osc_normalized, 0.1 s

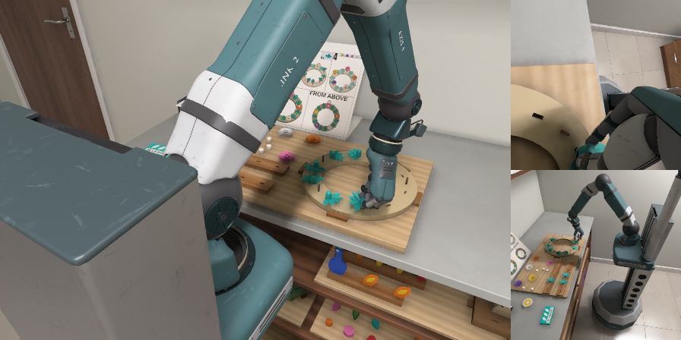R 480 -102 68, 24 44 -86, -77 -46 -45, 3, tips 15 33 125, 16 58 126, 7 44 64. Base. Camera -195 -259 595, 69 46 -56, 54 -84 -3

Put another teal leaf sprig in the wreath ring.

[-0.002, 0.001, -0.017, 0.000, 0.000, 0.000, 1.00, 0.000, 0.000, 0.000, 0.000, 0.000, 0.000, 0.000, 0.000, 0.000, 0.000, 0.000, 0.000]
